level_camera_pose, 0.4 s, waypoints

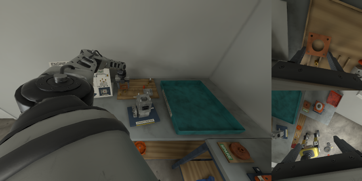R 370 13 -65, 0 100 0, 60 0 -80, 110. L -107 523 624, 2 100 3, 99 -2 10, 71. Base. Head 53 42. Camera 554, 0 67 74, 100 0 0
R592503234500600500560500420110 L473631406502600503599498510071 B500500500 E500500

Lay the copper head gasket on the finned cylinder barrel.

R592503233 L473618406503600503600497495068 B501500500
